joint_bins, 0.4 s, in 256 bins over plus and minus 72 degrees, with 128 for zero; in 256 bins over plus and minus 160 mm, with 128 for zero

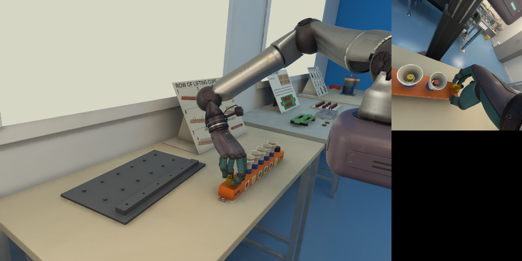R joints 46 81 57 96 132 -75 52, 398 -15 57, 1 1 -100, -92 38 0, 31, tips 14 24 124, 24 70 125, 6 70 125, -10 40 65, -21 40 58. Torso joints 848. Base. Camera 96 671 418, 51 -81 -29, -84 -55 6

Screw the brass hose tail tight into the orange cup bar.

111 125 126 138 98 113 85 84 128 128 128 128 128 128 128 128 128 128 128 128 128 127 129 128 128 128 128
